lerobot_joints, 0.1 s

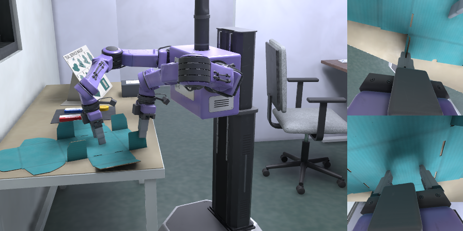R joints 96 19 75 84 -44 -99 91, 488 -33 17, -17 -1 -99, 4 -100 0, 76. L joints 116 43 67 138 -65 -88 120, 350 106 59, 17 1 -98, 4 -100 0, 2. Torso joints 592. Base. Camera 758 1451 585, -35 -88 -31, -93 38 -2
{"right_j1.pos": 95.7, "right_j2.pos": 18.9, "right_j3.pos": 75.4, "right_j4.pos": 84.1, "right_j5.pos": -44.1, "right_j6.pos": -99.4, "right_j7.pos": 90.7, "right_grip.pos": 80, "left_j1.pos": 115.6, "left_j2.pos": 43.4, "left_j3.pos": 66.8, "left_j4.pos": 137.7, "left_j5.pos": -65.5, "left_j6.pos": -88.0, "left_j7.pos": 120.0, "left_grip.pos": 2, "t1.pos": 591.6, "forward.pos": 0.0, "left.pos": 0.0, "turn_left.pos": 0.0}

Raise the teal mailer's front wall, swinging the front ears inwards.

{"right_j1.pos": 95.0, "right_j2.pos": 18.8, "right_j3.pos": 75.2, "right_j4.pos": 83.5, "right_j5.pos": -44.3, "right_j6.pos": -99.2, "right_j7.pos": 90.3, "right_grip.pos": 81, "left_j1.pos": 115.2, "left_j2.pos": 43.4, "left_j3.pos": 67.7, "left_j4.pos": 133.7, "left_j5.pos": -59.4, "left_j6.pos": -88.7, "left_j7.pos": 115.1, "left_grip.pos": 0, "t1.pos": 591.1, "forward.pos": 0.0, "left.pos": 0.0, "turn_left.pos": 0.0}
